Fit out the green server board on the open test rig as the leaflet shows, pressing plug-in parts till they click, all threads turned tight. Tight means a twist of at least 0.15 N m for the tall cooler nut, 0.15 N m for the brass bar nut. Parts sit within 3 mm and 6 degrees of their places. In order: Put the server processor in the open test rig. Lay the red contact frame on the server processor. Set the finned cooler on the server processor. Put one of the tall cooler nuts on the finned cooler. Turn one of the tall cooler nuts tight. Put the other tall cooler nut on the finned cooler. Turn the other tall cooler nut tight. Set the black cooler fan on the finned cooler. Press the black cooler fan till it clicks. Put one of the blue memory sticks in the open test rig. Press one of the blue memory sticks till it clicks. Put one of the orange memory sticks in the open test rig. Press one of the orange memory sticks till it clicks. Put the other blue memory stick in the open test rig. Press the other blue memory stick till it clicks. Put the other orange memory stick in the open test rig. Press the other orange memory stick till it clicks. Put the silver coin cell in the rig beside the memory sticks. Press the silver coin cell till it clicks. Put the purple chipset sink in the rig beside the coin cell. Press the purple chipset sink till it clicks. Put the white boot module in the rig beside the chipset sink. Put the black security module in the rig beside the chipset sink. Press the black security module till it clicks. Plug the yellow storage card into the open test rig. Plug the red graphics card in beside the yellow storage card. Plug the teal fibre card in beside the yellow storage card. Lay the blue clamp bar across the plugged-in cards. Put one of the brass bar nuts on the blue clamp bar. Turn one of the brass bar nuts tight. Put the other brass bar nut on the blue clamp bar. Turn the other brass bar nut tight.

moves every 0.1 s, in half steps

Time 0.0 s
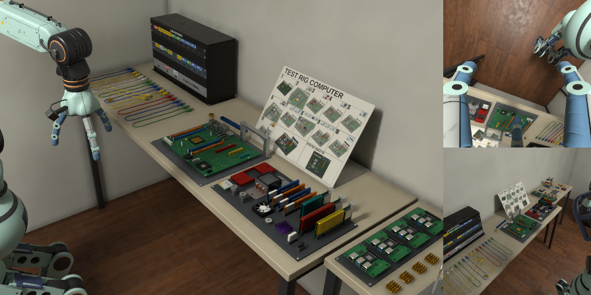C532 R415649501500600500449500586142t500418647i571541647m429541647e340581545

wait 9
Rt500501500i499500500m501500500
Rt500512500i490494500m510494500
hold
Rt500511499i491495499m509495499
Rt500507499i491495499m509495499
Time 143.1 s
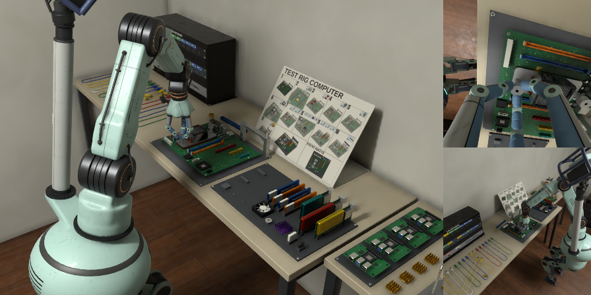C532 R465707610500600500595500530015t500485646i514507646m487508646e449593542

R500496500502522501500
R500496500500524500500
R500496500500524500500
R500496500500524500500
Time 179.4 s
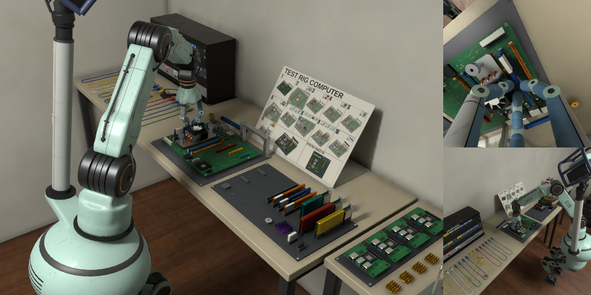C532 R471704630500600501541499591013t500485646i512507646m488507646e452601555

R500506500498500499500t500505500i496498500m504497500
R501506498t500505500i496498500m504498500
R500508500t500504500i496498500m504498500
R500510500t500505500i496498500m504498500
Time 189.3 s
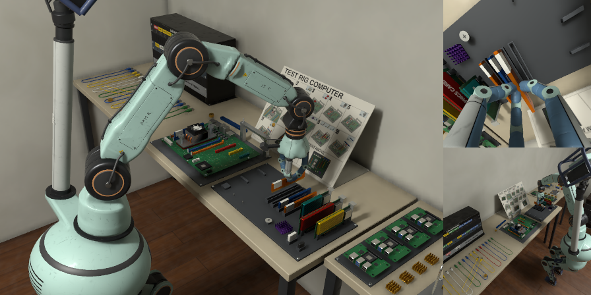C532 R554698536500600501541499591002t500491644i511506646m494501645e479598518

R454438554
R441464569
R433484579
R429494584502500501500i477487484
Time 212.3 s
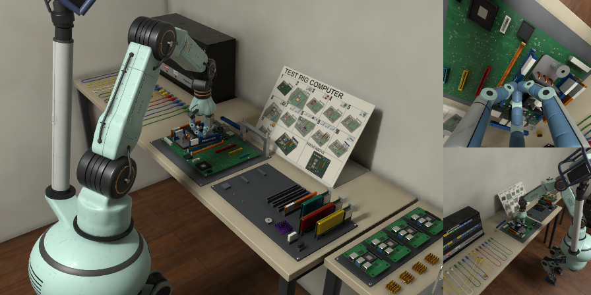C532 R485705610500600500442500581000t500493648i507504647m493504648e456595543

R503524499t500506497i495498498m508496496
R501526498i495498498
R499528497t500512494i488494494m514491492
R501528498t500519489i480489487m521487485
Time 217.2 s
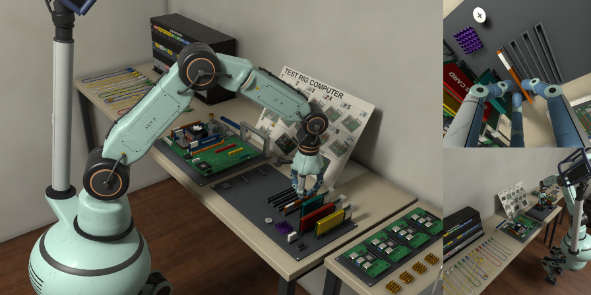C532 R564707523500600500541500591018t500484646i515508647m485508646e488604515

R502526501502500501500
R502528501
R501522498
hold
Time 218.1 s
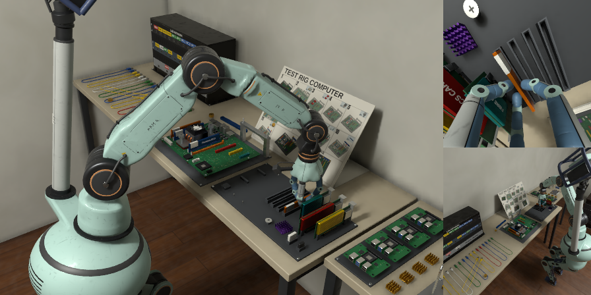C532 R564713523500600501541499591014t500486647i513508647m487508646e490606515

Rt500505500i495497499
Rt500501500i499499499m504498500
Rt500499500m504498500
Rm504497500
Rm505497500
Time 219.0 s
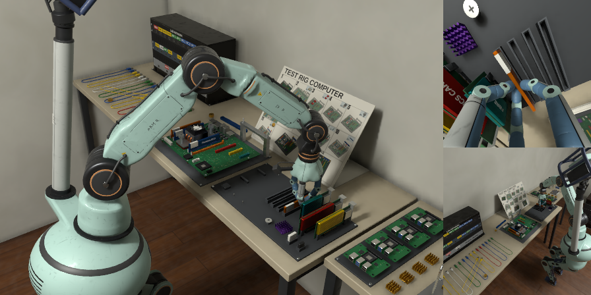C532 R564713523500600501541499591007t500488646i513507647m493503646e490606515

Rt500517491i476487484m522489483
hold
Rt500513492m521490485
R500498500
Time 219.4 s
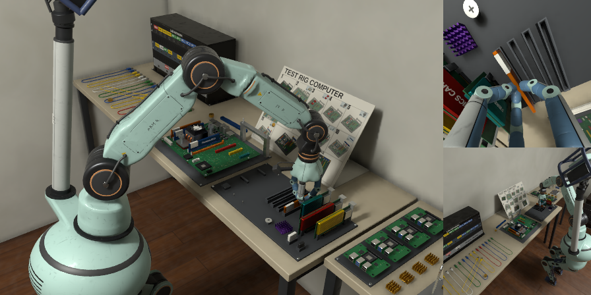C532 R564713523500600501541499591002t500492645i511506646m494502645e490606515

R500484500
R500468500m520491485
R494452504
R484444516
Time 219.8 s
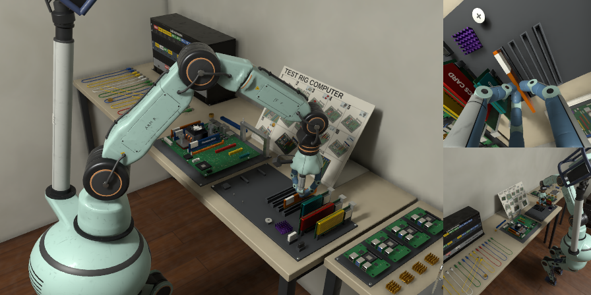C532 R564707524500600501541499591002t500492644i511506646m494501645e487604515

R463454540
R442474565
R432490576502500501500
R430496582
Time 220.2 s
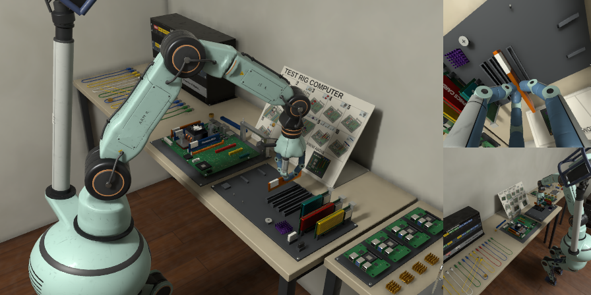C532 R551700538500600501541499591002t500492644i511506646m494501645e478597519

R429500579502500501500
R428500581502500501500
R429500579
R428500581504500501500m521492486
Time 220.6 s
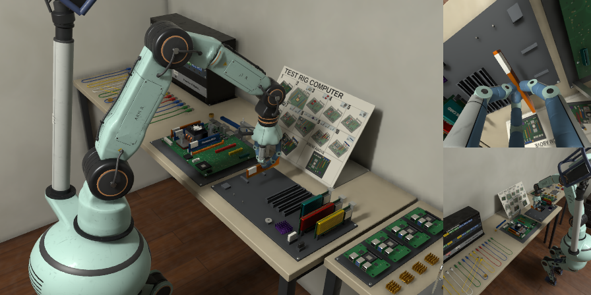C532 R535700555501600502541498591002t500492644i511506646m494501645e469592523

R429500579
R428500581504500501500
R429500579
R429498579
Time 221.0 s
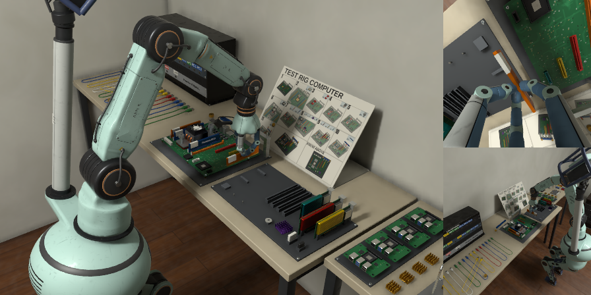C532 R520700572500600503541497591002t500492644i511506646m494502645e462590526

R431500580504500501500
R430500582
R428500581
R431500578504500501500
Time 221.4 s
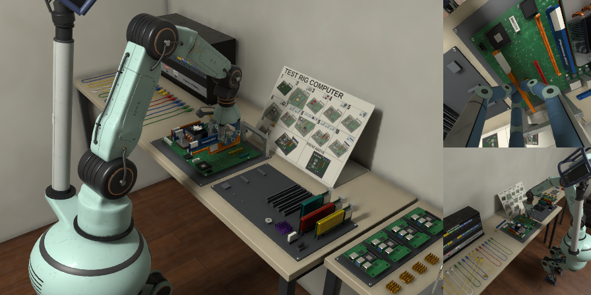C532 R504700590500600505541495591002t500492644i511506646m494502645e458590530

R436500571
R443500563t500513493i476488484m521493485
R453504552
R465510541502500501500
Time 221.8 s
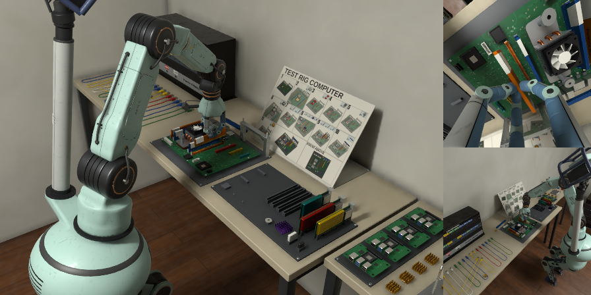C532 R493701602500600506542495591002t500492645i511506646m494502645e456591535

R482518523
R493522508
R499516502
hold
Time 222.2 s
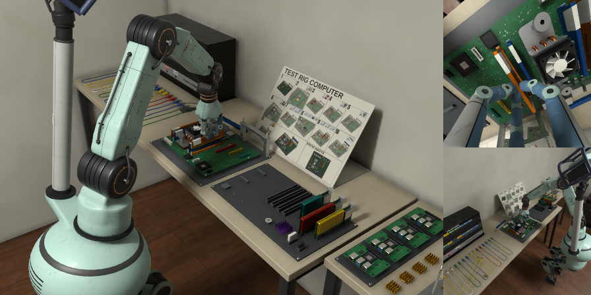C532 R491704604500600506542494591002t500492645i511506646m494502645e456593538

hold
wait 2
R500502500500498500500i477488484m522494485
R502506501497498501500
R504510501495498503500
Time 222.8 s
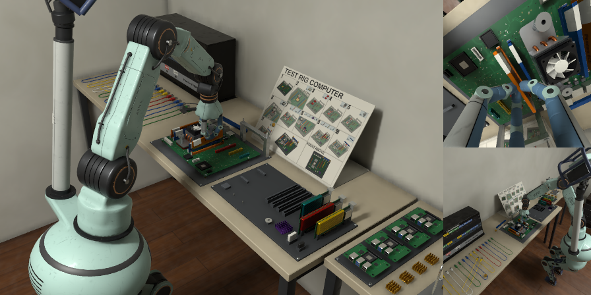C532 R491705604500600506541495591002t500492645i511506646m495502645e457593538

R502512501
R500510500501500498500t500513492i478487485m520489485
R497506497
R495504496500500500500
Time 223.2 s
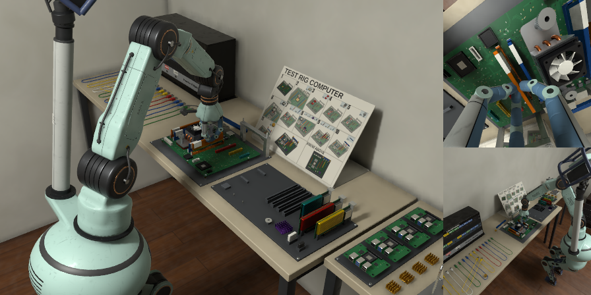C532 R491707604500600505540496591002t500492645i511506646m494501645e457594539

R498504499497500501500
R500504500496500505500
R502506501
R502508501497500503500
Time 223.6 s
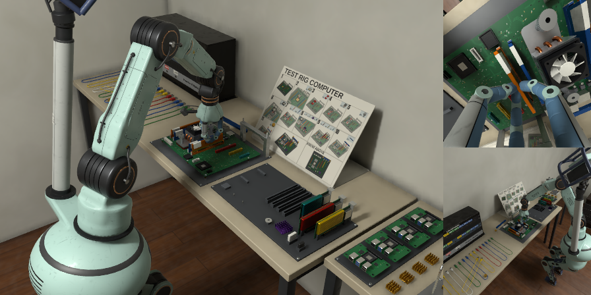C532 R491708604497600503540498591002t500492644i511506646m494501645e458595540

R502508501m521491485
R502512501
R500512500
hold
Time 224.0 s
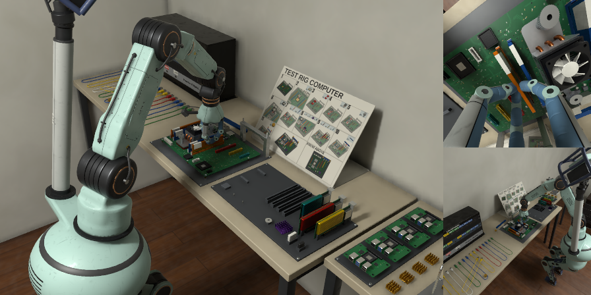C532 R491709604497600502540499591002t500492644i511506646m494502645e459596542

hold
R500508500
R500512500
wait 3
R500506500t500507497i488493494m511495494
R500504500t500501500i499500500m501500500
R500504500t500498500i502501500m498501500
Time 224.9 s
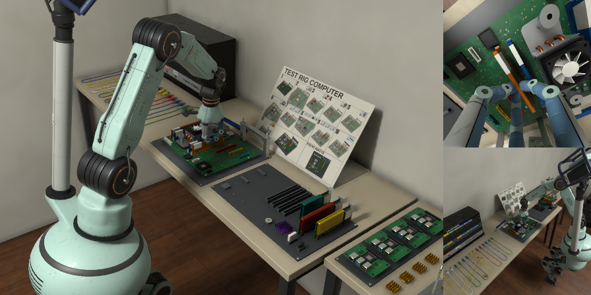C532 R491709604497600502540499591003t500492645i512506646m494501645e459596542

Rt500498500
hold
R498500499
R498488499m500501500
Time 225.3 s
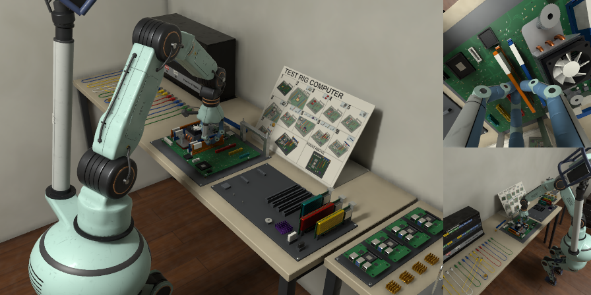C532 R491709604497600502540499591007t500489645i513507645m492502645e459596542

R499476502t500500499
R496474501499500497500
R492478497496502494500m498502500
R492488497t500498501i499499500m496503500
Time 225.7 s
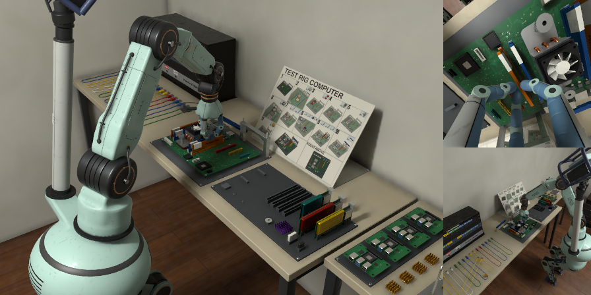C532 R491705604498600501541500591007t500489644i514507646m492503645e457594540

R496496499499500497500t500497502i499500501m496504501
R500500500t500497502m497503501
Rt500498501m498502501
Rt500498501
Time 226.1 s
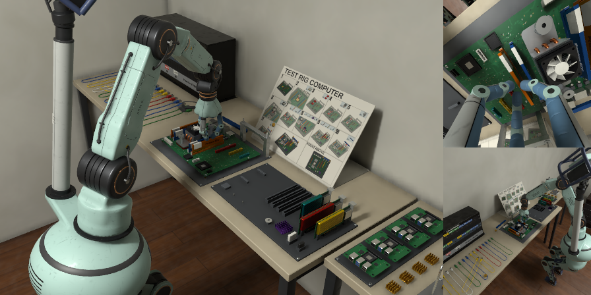C532 R490704604500600500541500591013t500486646i513507647m488507646e457594539

hold
Rt500504501i495497500m504498501
R500502500t500505500m504498500
R498504499t500506500i495497500m505498500
R498506499t500506500i495497500m505497500
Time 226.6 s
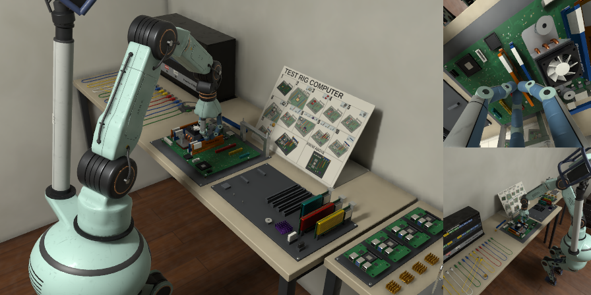C532 R490704604500600500541500591003t500491647i508505647m491505647e457594540

R500506500t500505500i495497500m504497500
R500506500i497498499
R500508500t500506497i493496496m506496496
R500512500m506496497
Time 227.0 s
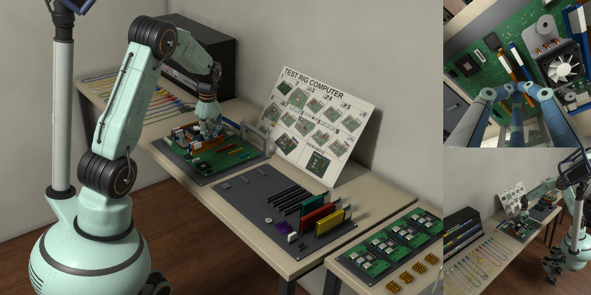C532 R490705604500600500541500591000t500493648i507504648m493504647e457594540

R498516499
R498520499
R498522499
R498526499
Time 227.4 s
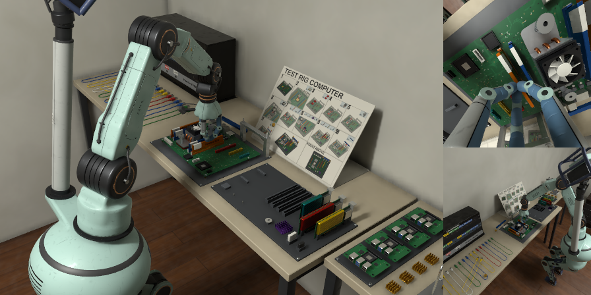C532 R490706604501600501541499591000t500493647i508503648m494503646e457594540

R498528499
R499526497m505498498
Rt500512494i485493491m512494493
Rt500518489i477488484m520489486
Rt500521487i474486481m523487483
hold
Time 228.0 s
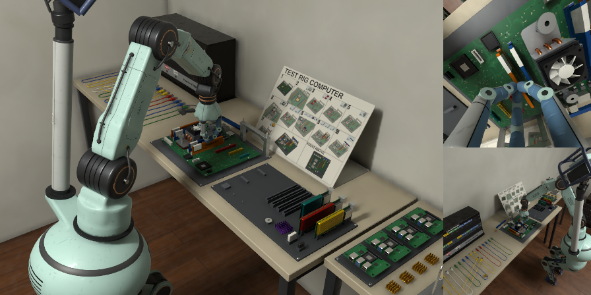C532 R490707604500600501541499591000t500493647i507503647m496503645e457594541

R498512499t500520488
R498506499
R500494500
R500480500
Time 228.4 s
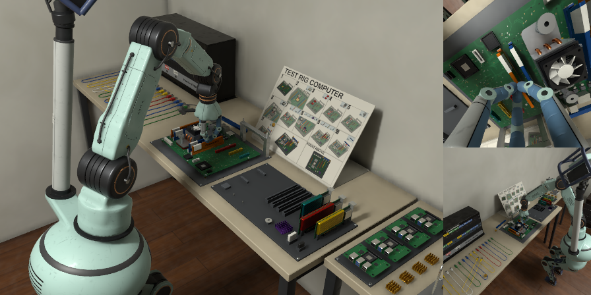C532 R490707604500600500541500591000t500493647i507503648m496503645e457594541

R500466500m521487484
R500460500497502501500
R502464501
R502470501
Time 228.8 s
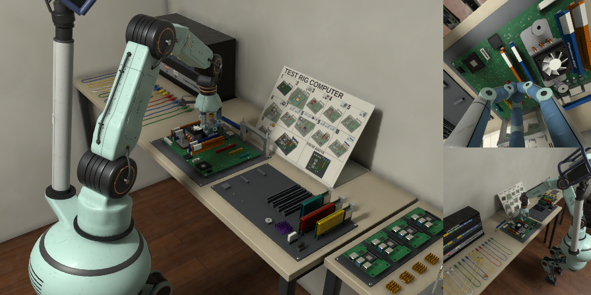C532 R490699604499600499542501591000t500494647i506503647m495503646e456593538

R500484500
hold
hold
R500500500t500515491i482490487m517490488
Rt500504497i491494493m508496495
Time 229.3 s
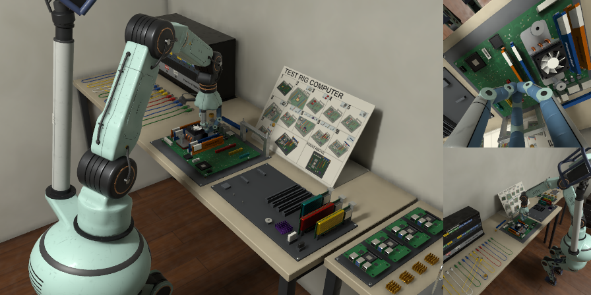C532 R490697604499600499542501591000t500494647i506503647m495503646e455592538

Rt500475507i518510506m481512507
Rt500444506i544525506m457526507
Rt500430499i558534502m443534503
Rt500450494i546527497m448530495
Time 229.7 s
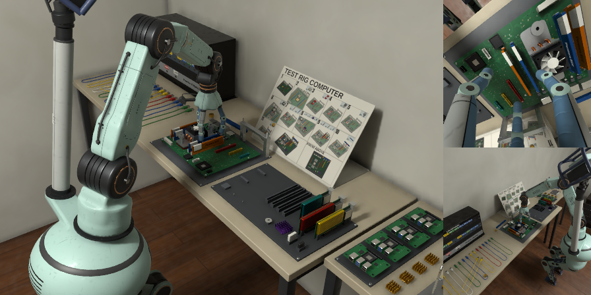C532 R490697604499600499542501591105t500434652i550528654m451529654e455592537

Rt500474493i528517493
Ri515509494
Rt500496498
Rt500498499
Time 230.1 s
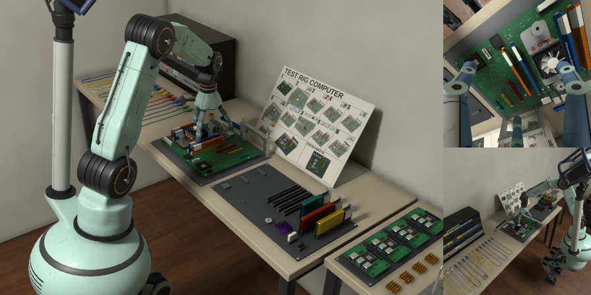C532 R490697604499600499542501591142t500418647i571540647m429542647e455592537

R500498500t500505500i496498499m505496499
R501490496t500515500i490495500m511493500
R503482491t500513500i490495500
R509484480500498500500t500509499i490495499m509495499
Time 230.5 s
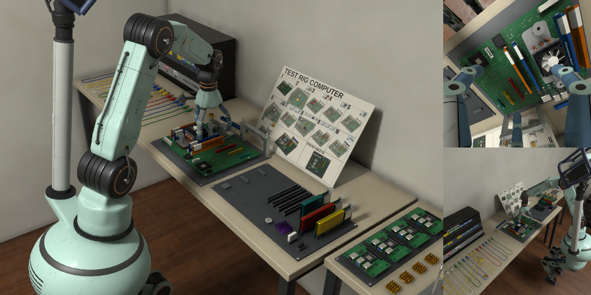C532 R491694603499600499541501591124t500431647i561535647m439535647e455591536

R515492467t500505499i491495499m509495499
R521498456500498500500t500504500i490494500m509495500
R524500449500496500500t500505500i489494500m510494500
R526500443500496500500t500506500i489494500m510494500
